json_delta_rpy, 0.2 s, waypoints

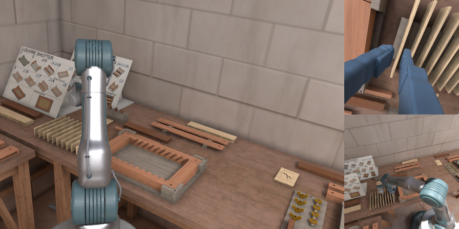R 512 211 92, -1 -1 -100, 30 95 -1, 14. Base. Camera -662 -289 761, 90 13 -42, 18 -98 10

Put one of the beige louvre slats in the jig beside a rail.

{"arm": {"position": {"x": 0.0, "y": 7.5, "z": -24.5}, "rotation": {"roll": 0.4, "pitch": -0.1, "yaw": -2.0}}, "base": {"forward": -0.1, "left": 0.0, "turn_left": 0.0}}
